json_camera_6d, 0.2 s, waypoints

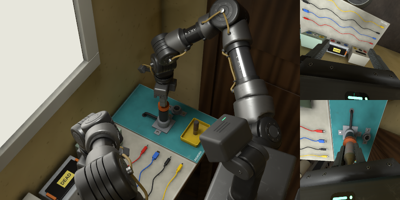R 51 1 1854, 3 63 77, 24 -76 61, 24. L -148 211 1427, 2 63 78, -41 71 -57, 110. Camera 1591, -2 -63 -78
{"right": {"position": [0.051, 0.001, 1.854], "rotation": [-0.970, -0.171, 0.174, 0.242, -0.756, 0.608], "gripper": 0.024}, "left": {"position": [-0.148, 0.211, 1.427], "rotation": [0.914, 0.301, -0.273, -0.405, 0.715, -0.570], "gripper": 0.110}}

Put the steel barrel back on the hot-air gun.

{"right": {"position": [0.051, 0.000, 1.855], "rotation": [-0.713, -0.535, 0.453, 0.701, -0.567, 0.433], "gripper": 0.000}, "left": {"position": [-0.148, 0.211, 1.427], "rotation": [0.914, 0.300, -0.273, -0.405, 0.715, -0.570], "gripper": 0.110}}
